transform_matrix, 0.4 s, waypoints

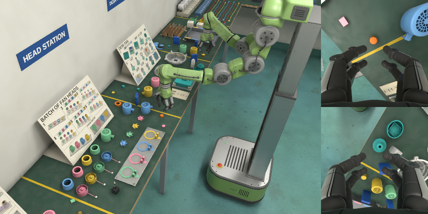R 470 -323 140, 1 0 -100, 81 58 0, 33, tips 19 -25 147, 18 25 147, -18 25 146, -18 -25 146. L 535 326 71, 0 -1 -100, 86 -50 0, 33, tips 19 25 146, 18 -24 146, -18 -24 146, -18 24 147. Base. Camera 71 1605 1197, 27 -72 -64, -93 -38 3
right matrix: -0.581 0.814 0.006 0.470 0.814 0.581 -0.001 -0.323 -0.004 0.004 -1.000 0.140; gripper: 0.033; thumb: 0.019 -0.025 0.147; index: 0.018 0.025 0.147; middle: -0.018 0.025 0.146; ring: -0.018 -0.025 0.146
left matrix: 0.504 0.864 -0.004 0.535 0.864 -0.504 -0.010 0.326 -0.011 0.001 -1.000 0.071; gripper: 0.033; thumb: 0.019 0.025 0.146; index: 0.018 -0.024 0.146; middle: -0.018 -0.024 0.146; ring: -0.018 0.024 0.147
base: 0.000 0.000 0.000

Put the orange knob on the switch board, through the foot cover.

right matrix: -0.581 0.814 0.005 0.470 0.814 0.581 -0.001 -0.323 -0.003 0.004 -1.000 0.140; gripper: 0.034
left matrix: 0.504 0.864 0.000 0.536 0.864 -0.504 -0.002 0.333 -0.002 0.001 -1.000 0.038; thumb: 0.019 0.024 0.146; middle: -0.018 -0.025 0.147; ring: -0.018 0.025 0.147
